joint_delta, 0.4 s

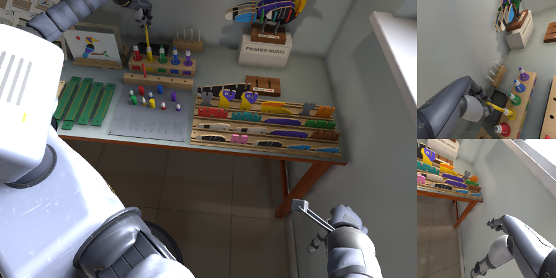R joints 2 127 -25 123 87 -20 39, 436 -427 994, 0 0 -100, 100 0 0, 96, tips 15 -12 123, 21 106 124, 4 106 125, -13 107 122, -28 104 102. L joints 61 62 -45 74 66 -66 10, 635 498 985, 3 -1 -100, -100 -8 -3, 0, tips 15 -36 124, 16 -56 126, 6 -43 69, -10 -41 61, -22 -40 55. Torso joints 672. Base. Camera 79 -320 1649, 44 34 -83, 69 -72 6

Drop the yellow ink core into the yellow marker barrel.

R501500499500501500499500 L421494486488491596507500t500497499i500504498m500499499r500500500l500500500 B500500500
